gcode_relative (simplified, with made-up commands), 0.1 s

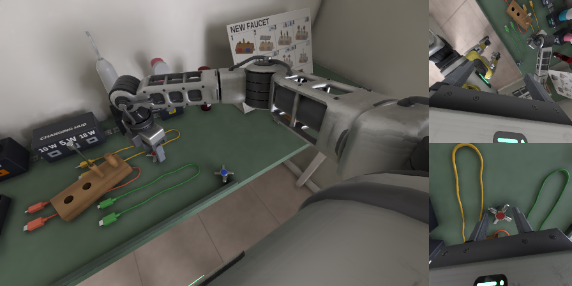R 475 -43 32, -1 -1 -100, -92 -39 1, 51. L 260 70 528, 0 0 -100, 68 -73 0, 110. Base. Head -30 50. Camera 106 -39 463, 55 -32 -77, -51 -86 0

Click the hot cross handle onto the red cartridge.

T1 G91 G1 X-0.4 Y-0.3 Z-2.6
